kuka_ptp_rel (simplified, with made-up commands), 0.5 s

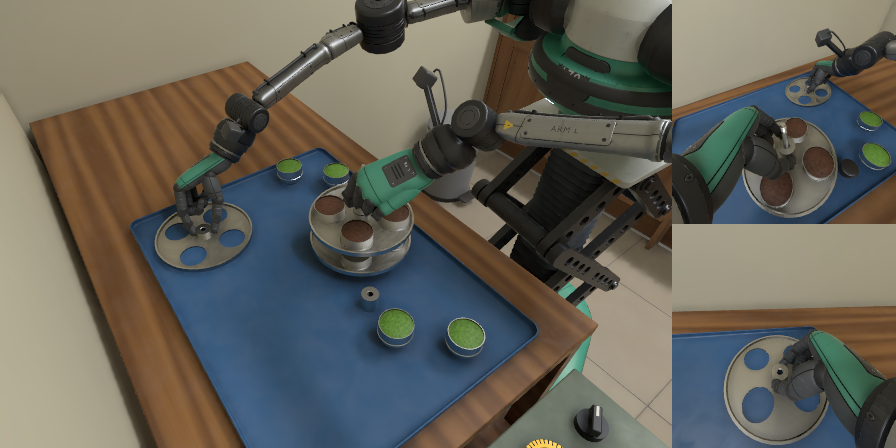R joints 88 23 -98 40 87 -30 52, 771 -171 844, 16 46 -87, 94 -34 -1, 12, tips 15 27 125, 15 64 127, 6 44 75, -10 40 66, -21 39 59. L joints 114 39 -115 112 56 -40 104, 529 -8 942, -1 -50 -87, -100 0 1, 13, tips 15 -27 124, 15 -67 125, 6 -44 63, -10 -42 56, -22 -42 51. Torso joints 228. Camera 814 461 1410, -32 -64 -69, -89 45 -1

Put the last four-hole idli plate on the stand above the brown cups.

R: PTP_REL {A1 0.06, A2 0.10, A3 -0.07, A4 0.21, A5 -0.12, A6 0.02, A7 0.21}
R: GRIP(0.0)
R: SET_thumb({thumb_x 1.8, thumb_y 10.9, thumb_z -5.2})
R: SET_index({index_x 2.8, index_y -17.5, index_z -5.9})
R: SET_middle({middle_x 0.1, middle_y 0.2, middle_z -5.4})
R: SET_ring({ring_x 0.1, ring_y 0.0, ring_z -4.9})
R: SET_little({little_x 0.6, little_y 0.0, little_z -3.2})
L: PTP_REL {A1 0.02, A2 0.04, A3 0.01, A4 0.07, A5 -0.04, A6 -0.03, A7 0.04}
L: GRIP(22.7)
L: SET_thumb({thumb_x 0.0, thumb_y 4.9, thumb_z 0.1})
L: SET_index({index_x -0.1, index_y -5.1, index_z 0.1})
L: SET_middle({middle_x 0.0, middle_y -0.7, middle_z 7.7})
L: SET_ring({ring_x 1.2, ring_y 3.3, ring_z 4.8})
L: SET_little({little_x 0.5, little_y 1.6, little_z 6.1})
